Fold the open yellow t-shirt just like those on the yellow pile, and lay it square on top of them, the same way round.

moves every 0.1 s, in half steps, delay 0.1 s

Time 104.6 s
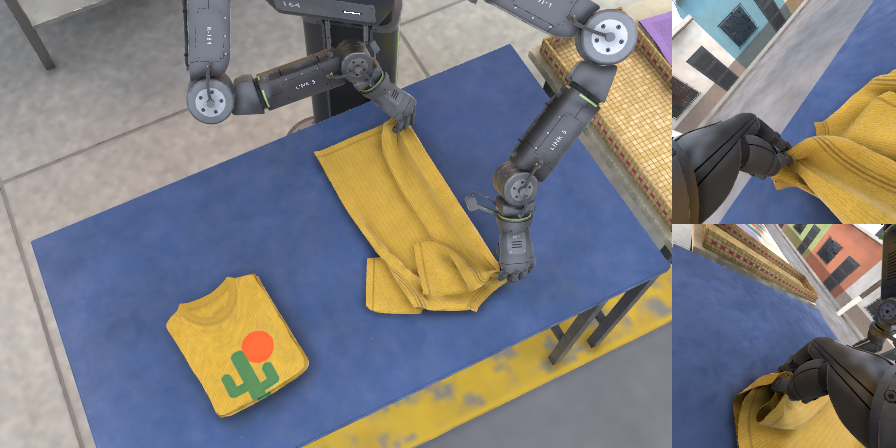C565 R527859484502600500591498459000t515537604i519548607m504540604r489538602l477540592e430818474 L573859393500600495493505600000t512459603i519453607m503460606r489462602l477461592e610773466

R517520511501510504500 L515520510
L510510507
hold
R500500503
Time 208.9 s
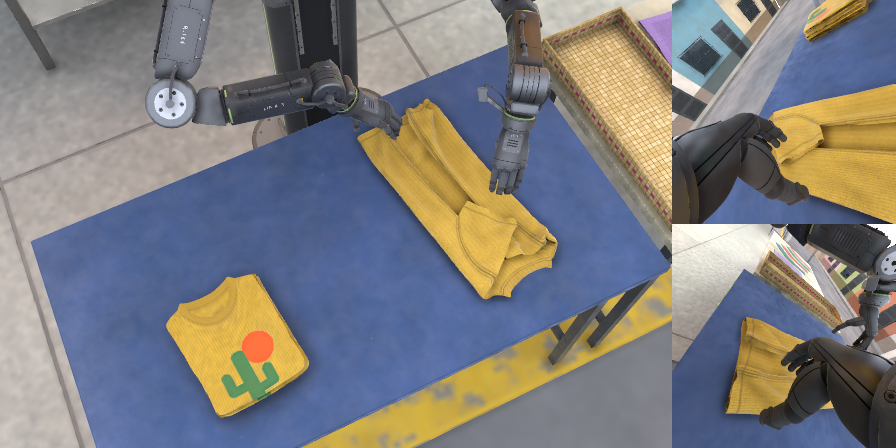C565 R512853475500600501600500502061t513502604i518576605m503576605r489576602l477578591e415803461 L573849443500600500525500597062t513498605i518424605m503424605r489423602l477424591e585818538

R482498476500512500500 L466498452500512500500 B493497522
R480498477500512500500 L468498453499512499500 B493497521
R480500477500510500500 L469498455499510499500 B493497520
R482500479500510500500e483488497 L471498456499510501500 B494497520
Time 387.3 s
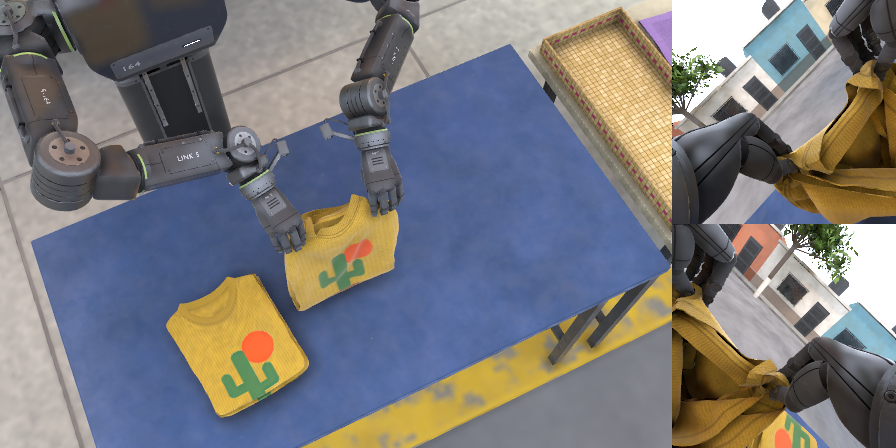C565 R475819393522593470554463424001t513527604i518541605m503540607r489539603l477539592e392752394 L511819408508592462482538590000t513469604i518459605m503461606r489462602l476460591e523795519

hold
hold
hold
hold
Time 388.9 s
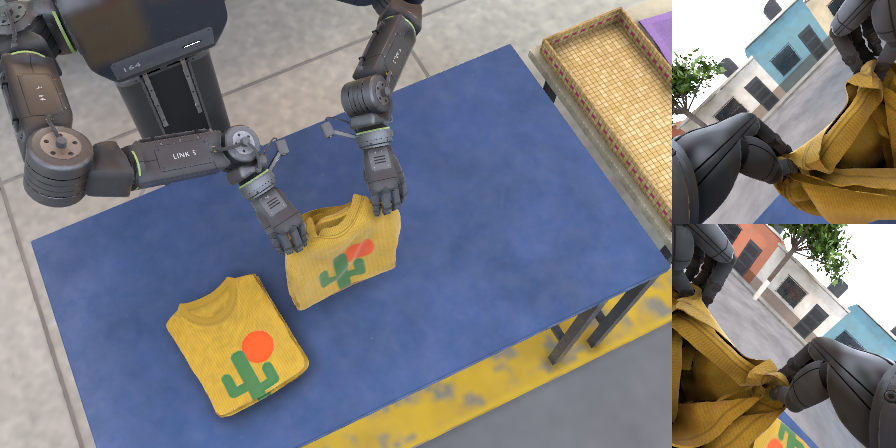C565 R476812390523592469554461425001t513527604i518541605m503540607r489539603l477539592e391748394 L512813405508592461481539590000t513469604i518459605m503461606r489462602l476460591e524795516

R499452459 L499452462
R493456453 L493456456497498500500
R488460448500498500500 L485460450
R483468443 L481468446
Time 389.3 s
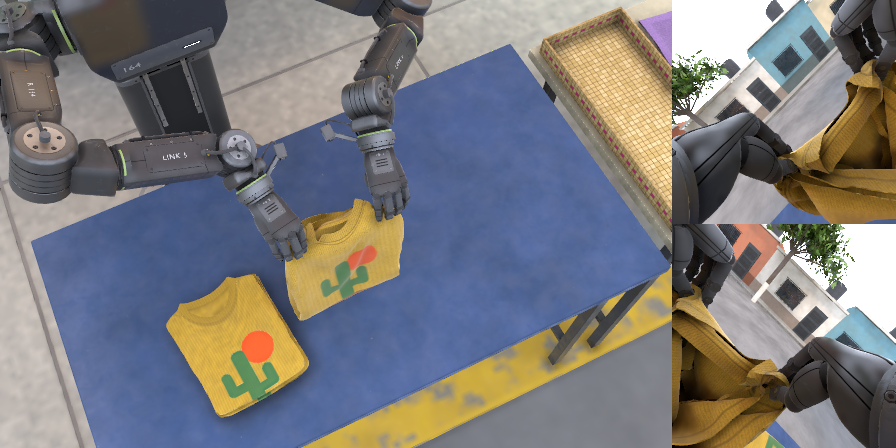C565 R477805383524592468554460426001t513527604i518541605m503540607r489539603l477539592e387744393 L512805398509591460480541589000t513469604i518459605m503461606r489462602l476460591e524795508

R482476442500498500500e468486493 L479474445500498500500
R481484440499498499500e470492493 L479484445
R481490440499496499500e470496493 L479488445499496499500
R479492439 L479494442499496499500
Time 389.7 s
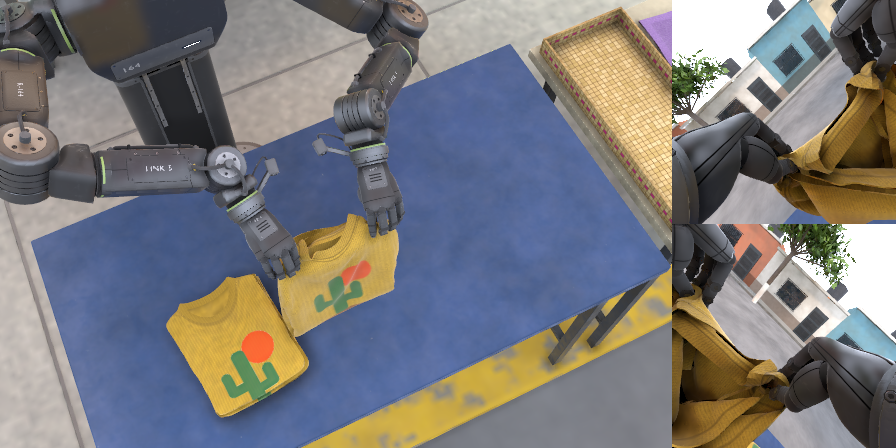C565 R474801372525592468555460427001t513527604i518541605m503540607r489538603l477539592e381741392 L509801389509591461480540589000t513469604i518459605m503461606r489462602l476460591e522797496

R481496438500496500500 L479494439
R479496436 L478496438500496500500
R478496435 L476496436
R476496436500498500500 L474496439
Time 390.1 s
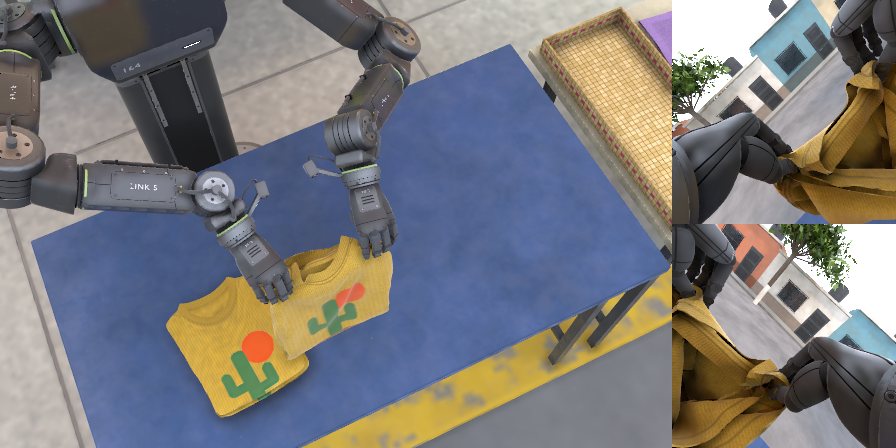C565 R471800361525592469557460428001t513527604i518541605m503540607r489538603l477539592e376742391 L506801378510591461478541589000t513469604i518459605m503461606r489462602l476460591e518799485

R475496438e482502496 L472496440499498499500
R474496439499496499500e483498497 L469496443499496499500
R471496442e480500497 L468496445
R466498446e479506496 L465496450
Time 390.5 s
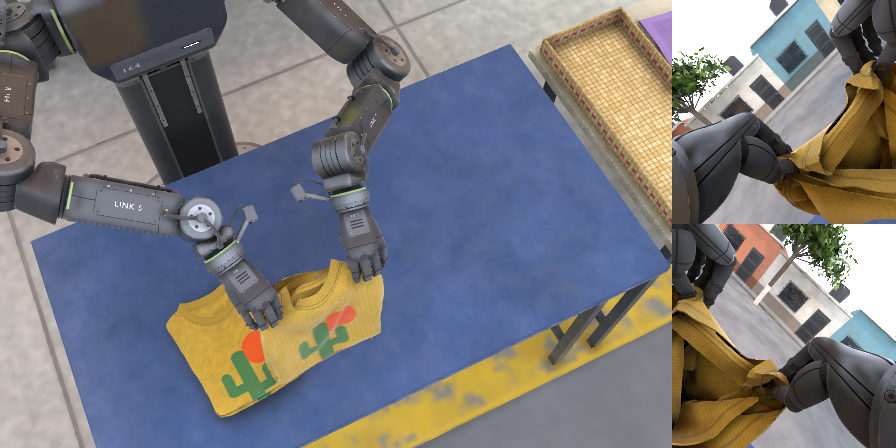C565 R467800350526592469558460429001t513527604i518541605m503540607r489538603l477539592e372742390 L502801368511591461476541588000t513469604i518459605m503461606r489462602l476460591e512799474

R464498449500498500500 L461496454500498500500
R461498454 L458498460500496500500
R456498459500498500500 L455498463
R455498460500498500500 L452500466
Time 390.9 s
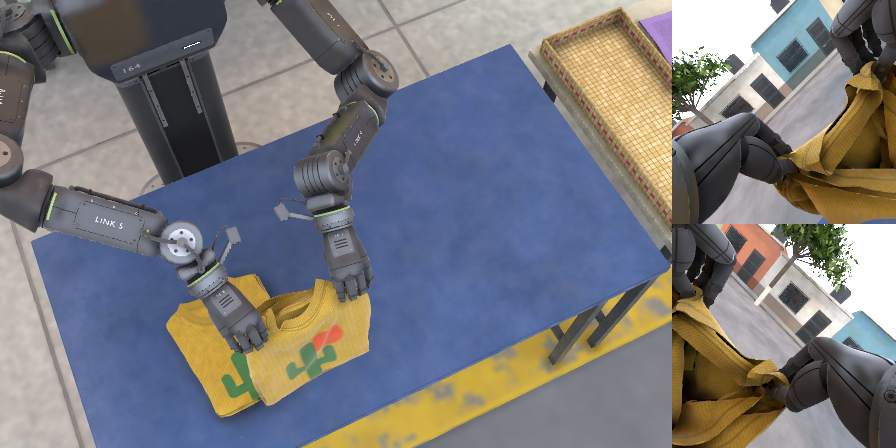C565 R461800342526592470559460430001t513527604i518541605m503540607r489538603l477539592e368743389 L495801360511591461475540588000t513469604i518459605m503461606r489462602l476460591e507798465

R454500461 L449498466499498499500
R451500461500498500500 L449500466
R449502463500496500500e472500500 L448500467
R447502463e472500500 L445502467499498501500
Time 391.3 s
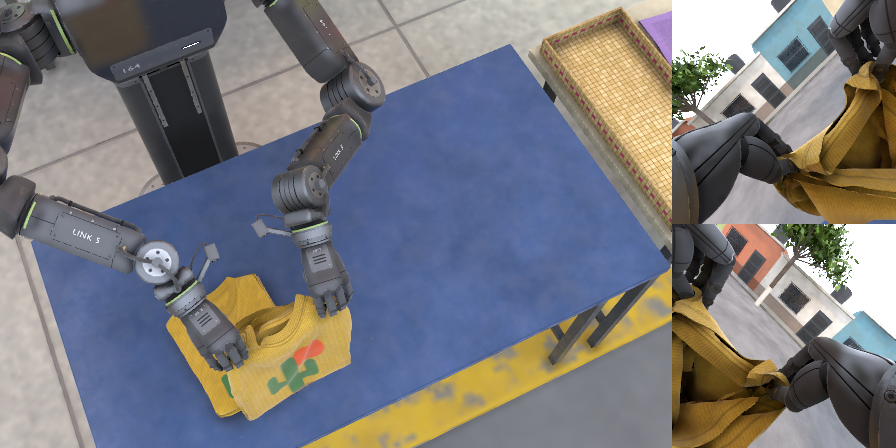C565 R453800335527592470560460430001t513527604i518541605m503540607r489538603l477539592e362743389 L487801353512591461474541588000t513469604i518459605m503461606r489462602l476460591e500798459

R445502464e473498501 L446502469499496501500
R449502469499498501500e476498501 L451502473
R455502474 L455502477
R465502481 L466502483
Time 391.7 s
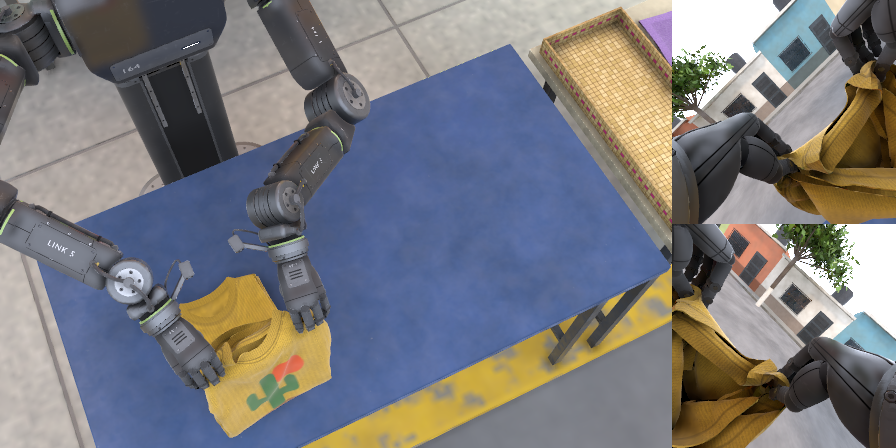C565 R445801328527592470561460432001t514527604i518541605m503540607r489538602l477539592e356743389 L478802348512591461472541587000t513469604i518459605m503461606r489462602l476460591e493797453

R475502489 L475500489
R484500496
L494498500
hold
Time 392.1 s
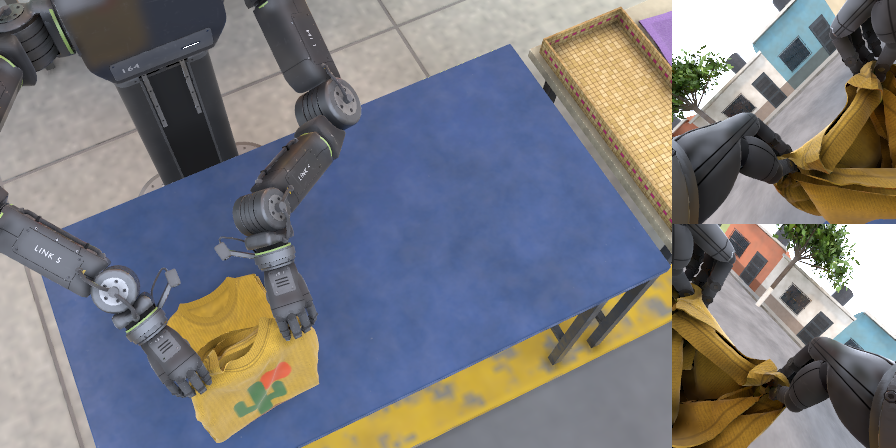C565 R440802326527592470561460432001t514527604i518541605m503540607r489538602l477539592e353743389 L474802345512591461472541587000t513469604i518459605m503461606r489462602l476460591e489796450

hold
hold
hold
R501498504
R503498506 L501498504
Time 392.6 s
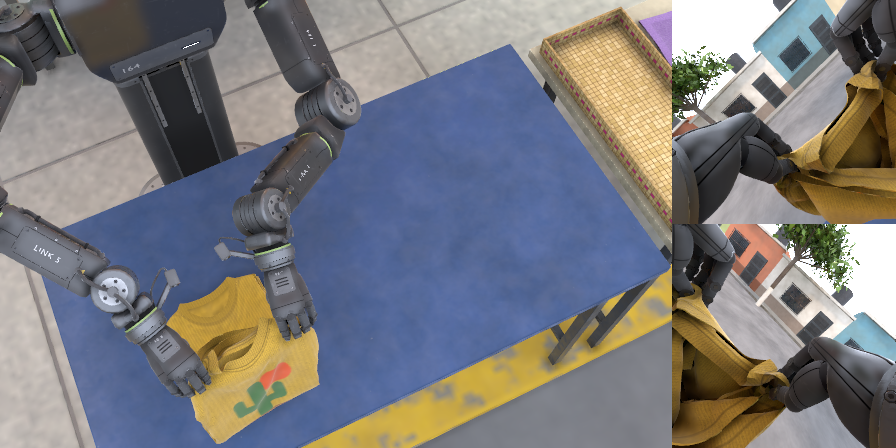C565 R440802326527592470561460432001t514527604i518541605m503540607r489538602l477539592e353743389 L474802345512591461472541587000t513469604i518459605m503461606r489462602l476460591e489796450

L501498504500498500500
hold
hold
hold
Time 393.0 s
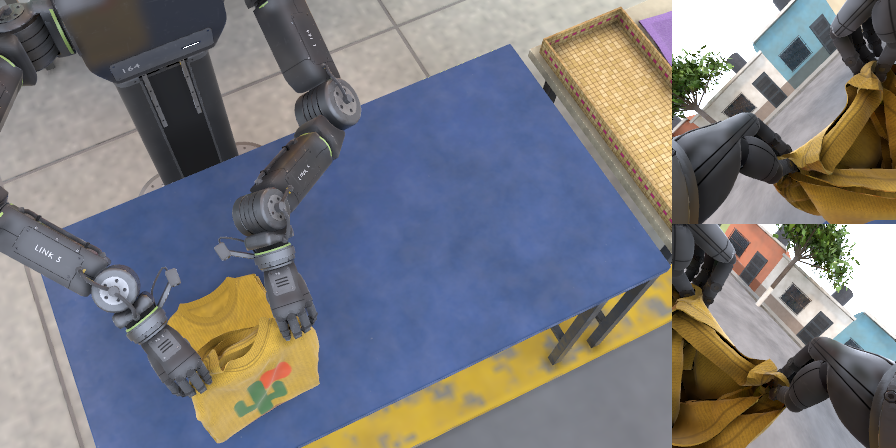C565 R440802326527592470561460432001t514527604i518541605m503540607r489538602l477539592e353743389 L474802345513591461472541587000t513469604i518459605m503461606r489462602l476460591e489796450

hold
hold
R499498507 L499500507
R496500510 L497502511
R493502516 L494504514
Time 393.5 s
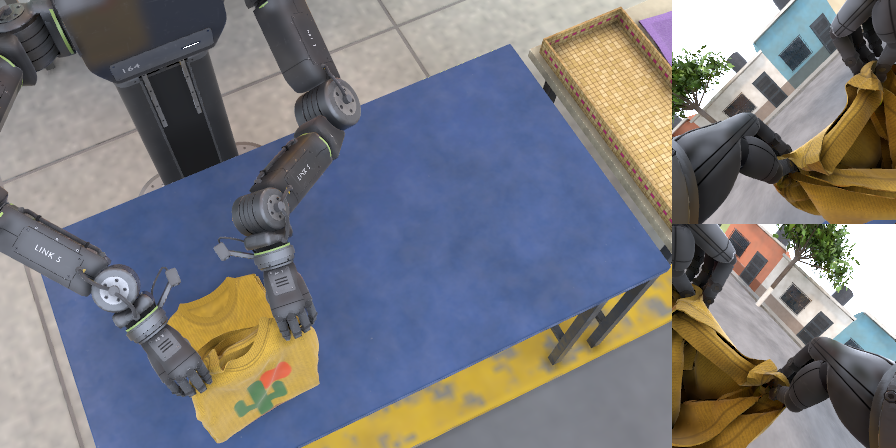C565 R440802326527592470561460432001t514527604i518541605m503540607r489538602l477539592e353743389 L474802346513591461472541587000t513469604i518459605m503461606r489462602l476460591e489796450

R490506518 L493506518e507504507
R489510523500498500500 L490508521
R489514523 L487512524
R489516523 L487516524
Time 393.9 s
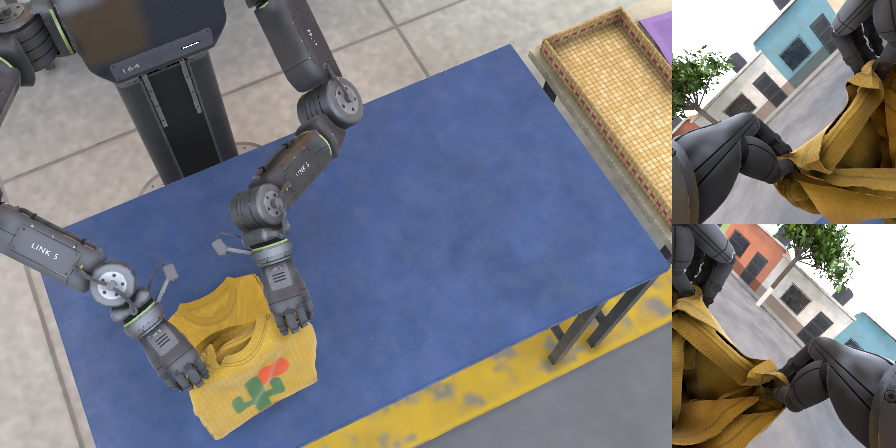C565 R439803329527592470561460432001t514527604i518541605m503540607r489538602l477539592e350744389 L472803348513591461472541587000t513469604i518459605m503461606r489462602l476460591e490798451

R489518523 L489518523
R490520521501500501500 L490520521503500500500
R491520520 L491522520
R493522518 L493520516
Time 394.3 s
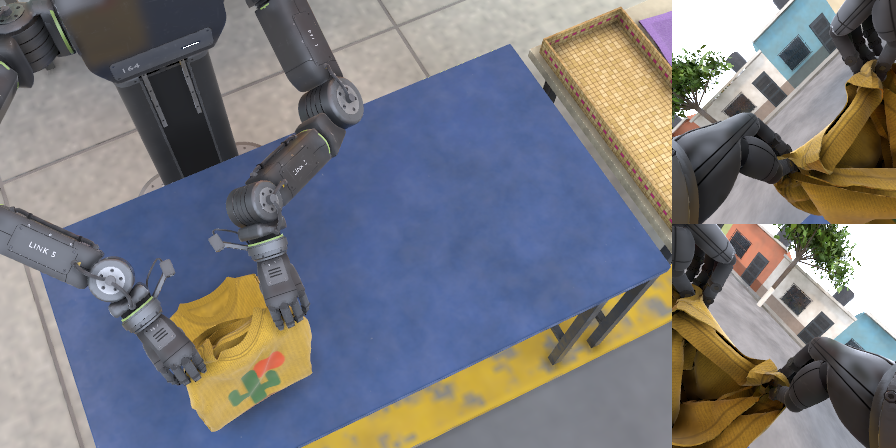C565 R437806332527592471562460432001t514527604i518541605m503540607r489538602l477539592e347747389 L470807352513591462472540587000t513469604i518459605m503461606r489462602l476460591e490801453

R494520514501500501500 L494520514501500501500
R494516511 L496516510
R497512508 L497512508
hold
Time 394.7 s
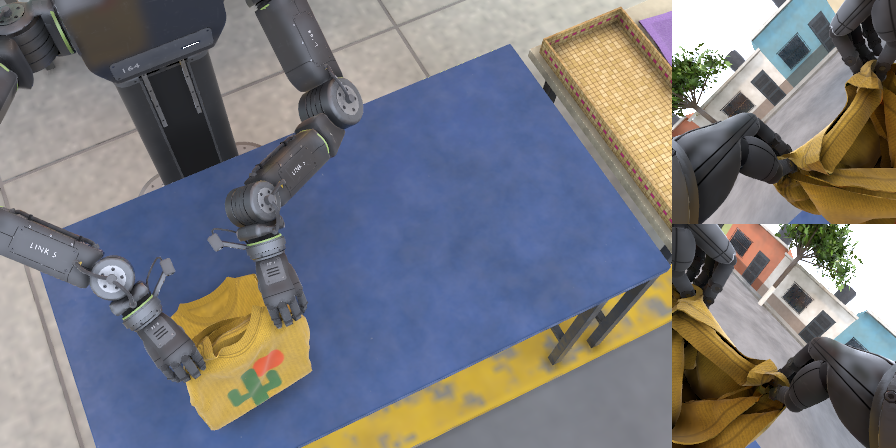C565 R436810334526592471562461432001t514527604i518541605m503540607r489538602l477539592e345749389 L469810353512592463471539587000t513469604i518459605m503461606r489462602l476460591e490803455

hold
hold
R500498503
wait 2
R499500507 L499500507
R494502511 L494504511
R491506517501500501500 L491508517501500501500
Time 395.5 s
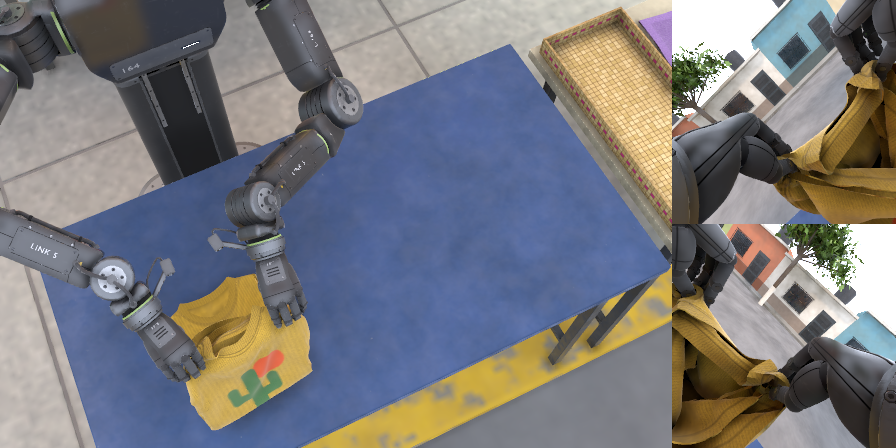C565 R436811334526592471562461432001t514527604i518541605m503540607r489538602l477539592e345750389 L469811354512592463471539587000t513469604i518459605m503461606r489462602l476460591e490803455

R489510523 L489510523
R484514530e490506501 L486514528503500500500
R483518534501500501500 L483516534
R480520537 L480520537503500500500
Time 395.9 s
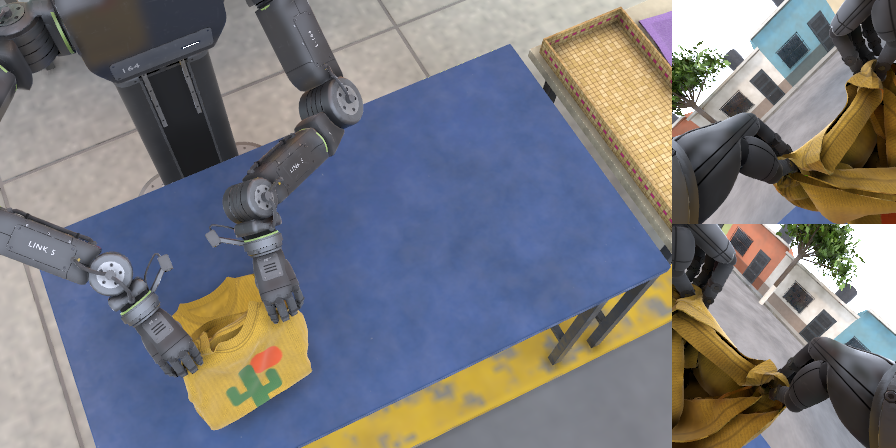C565 R434812337526592472562462432001t514527604i518541605m503540607r489538602l477539592e342751390 L467813357512592463471539588000t513469604i518459605m503461606r489462602l476460591e490805457

R480522537503500503500 L480522537
R481524535 L481524535504500501500
R480524534503500503500 L481526535
R481526532503500503500 L483526534504500501500
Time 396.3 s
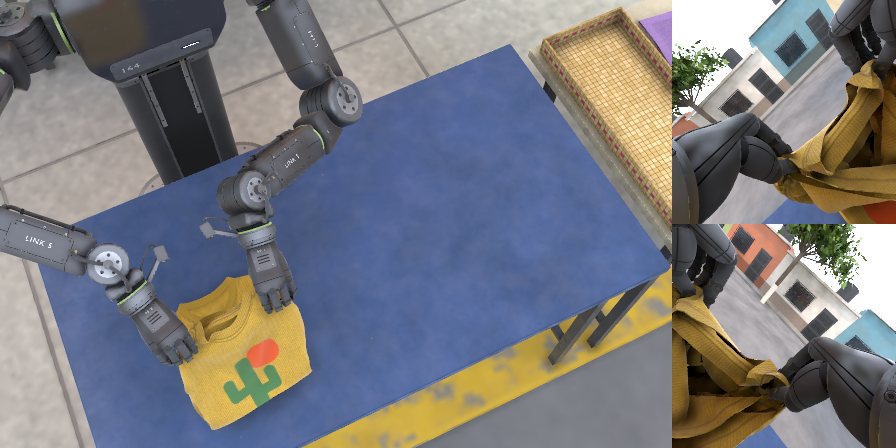C565 R430816343525593473562463431001t514527604i518541605m503540607r489538602l477539592e339753391 L464817362512593465471537588000t513469604i518458605m503461606r489462602l476460591e490809461

R483526534 L481526532e501514516
R484524530503500503500 L484522530503500503500
R487520527 L486520525
R490516521 L490516521
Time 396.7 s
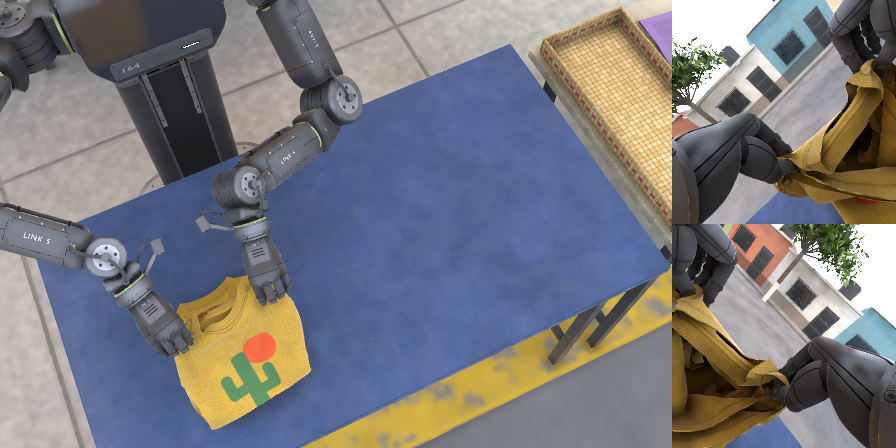C565 R427821348524594474563465431001t513527604i518541605m503540607r489538602l477539592e335756392 L461821368511593466471536589000t513469604i518458605m503461606r489462602l476460591e490812464

R493512516501500501500 L493512516503500500500
R496506510
hold
hold
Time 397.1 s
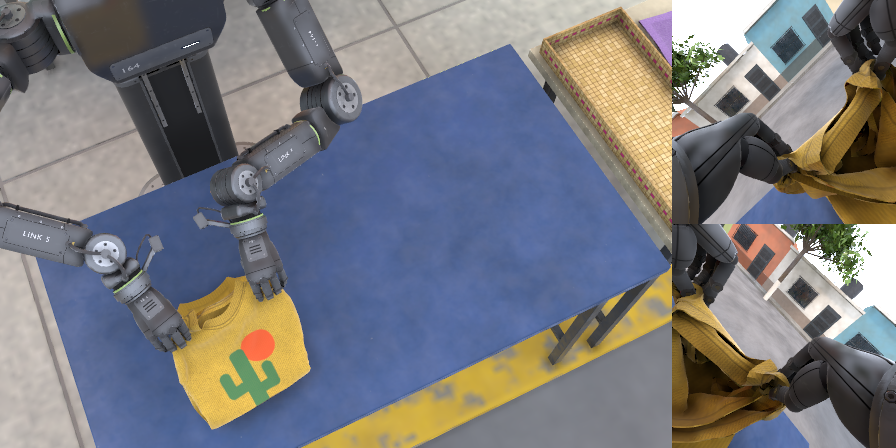C565 R426823351523594475563466430001t513527604i518541605m503540607r489538602l477539592e334757392 L459824370511594468471534589000t513469604i518458605m503461606r489462602l476460591e490813465

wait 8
R497500508 L497500508
R496500513 L496502513
R490502518501500501500e499496501 L490504518
R487504524 L487504524501500501500
